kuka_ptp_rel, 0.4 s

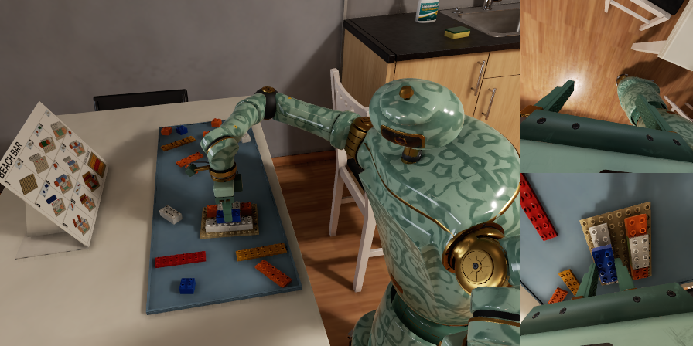R joints 124 53 -94 110 -119 113 32, 547 -245 68, -1 0 -100, -20 -98 0, 30. L joints 53 141 -23 126 163 -94 35, 352 433 194, 0 0 -100, 0 -100 0, 110. Torso joints 98. Base. Camera 657 638 792, -19 -81 -56, -97 26 -5

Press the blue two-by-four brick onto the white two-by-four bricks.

R: PTP_REL {A1 -0.47, A2 -0.01, A3 -0.06, A4 0.02, A5 -0.18, A6 -0.46, A7 0.24}
R: GRIP(20.4)
